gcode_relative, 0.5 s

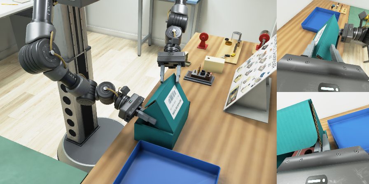R 567 -363 121, 97 1 -25, 0 -100 -3, 2. L 557 -199 202, 29 -80 -52, -96 -27 -13, 50. Base. Camera 844 -1041 752, -37 73 -57, 89 46 2

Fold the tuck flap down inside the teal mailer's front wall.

T1 G91 G1 X-6.4 Y0.4 Z2.0 A0.0 B0.0 C0.0 S24.2
T2 G91 G1 X0.3 Y-0.4 Z-1.0 A0.0 B0.0 C0.0 S50.3
